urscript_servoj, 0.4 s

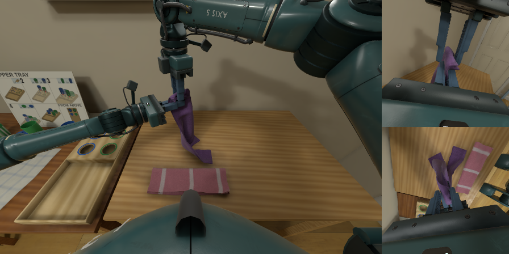R joints 114 1 -96 65 -66 95 -56, 486 40 391, 0 0 -100, -88 -48 0, 24. L joints 67 55 -78 118 -164 0 -121, 490 35 360, 48 -88 0, -88 -48 -1, 4. Torso joints 344. Base. Head 0 43. Camera 112 0 596, 73 0 -68, 0 -100 0
servoj([1.9914, 0.0258, -1.6797, 1.1273, -1.1496, 1.6634, -0.9746]) # right
rq_move(199) # right
servoj([1.1673, 0.9625, -1.3571, 2.0607, -2.8709, 0.0059, -2.1121]) # left
rq_move(245) # left
set_torso([0.344])
set_base([0.000, 0.000, 0.0000])
set_head([-0.0011, 0.7513])

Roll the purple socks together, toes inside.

servoj([2.0081, 0.0226, -1.6690, 1.1010, -1.1410, 1.6897, -0.9895]) # right
rq_move(93) # right
rq_move(254) # left
set_head([-0.0007, 0.7497])
